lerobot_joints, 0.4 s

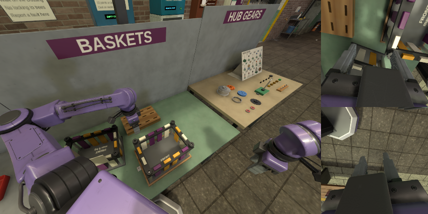R joints 142 57 42 125 84 91 131, 409 -233 1052, 0 0 -100, 97 -25 0, 38. L joints 148 88 36 135 -52 -111 49, 365 319 1018, 3 1 -100, -54 -84 -3, 80. Torso joints 791. Base. Camera 122 37 1510, 63 31 -71, 45 -90 0
{"right_j1.pos": 142.5, "right_j2.pos": 57.4, "right_j3.pos": 42.4, "right_j4.pos": 124.7, "right_j5.pos": 84.5, "right_j6.pos": 90.9, "right_j7.pos": 131.1, "right_grip.pos": 40, "left_j1.pos": 147.9, "left_j2.pos": 87.8, "left_j3.pos": 35.7, "left_j4.pos": 134.6, "left_j5.pos": -52.1, "left_j6.pos": -110.5, "left_j7.pos": 48.8, "left_grip.pos": 85, "t1.pos": 791.2, "forward.pos": 0.0, "left.pos": 0.0, "turn_left.pos": 0.0}

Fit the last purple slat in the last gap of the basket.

{"right_j1.pos": 142.4, "right_j2.pos": 57.3, "right_j3.pos": 42.4, "right_j4.pos": 124.7, "right_j5.pos": 84.4, "right_j6.pos": 90.8, "right_j7.pos": 131.2, "right_grip.pos": 40, "left_j1.pos": 143.7, "left_j2.pos": 109.3, "left_j3.pos": 52.3, "left_j4.pos": 132.7, "left_j5.pos": -37.4, "left_j6.pos": -143.3, "left_j7.pos": 51.5, "left_grip.pos": 85, "t1.pos": 791.7, "forward.pos": 0.0, "left.pos": 0.0, "turn_left.pos": 0.0}
